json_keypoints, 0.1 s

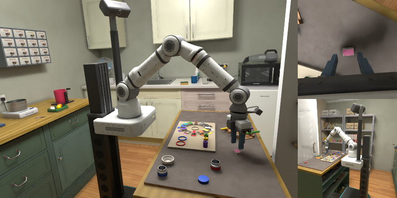R 663 -157 60, 0 1 -100, 48 -88 -1, 46. Base. Camera 586 -1019 486, -35 91 -24, 94 34 -7
{"arm": {"points": [663.8, -157.7, 179.6, 647.5, -128.1, 59.8, 679.2, -186.0, 59.4]}, "base": [0.0, 0.0, 0.000]}

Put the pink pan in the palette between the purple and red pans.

{"arm": {"points": [664.5, -159.1, 174.4, 648.8, -129.9, 54.4, 680.4, -187.9, 54.4]}}
